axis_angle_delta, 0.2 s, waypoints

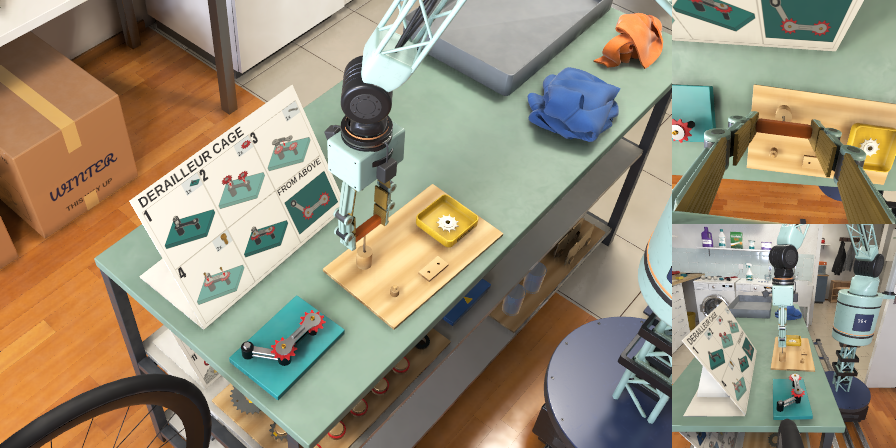R 507 -541 127, 0 3 -100, -100 5 0, 78. Camera 1329 122 1385, -48 -43 -77, -68 74 1

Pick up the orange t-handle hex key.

position: 0.0 0.1 0.2; rotation: -1.00 0.02 -0.01 0.4; gripper: 6.0
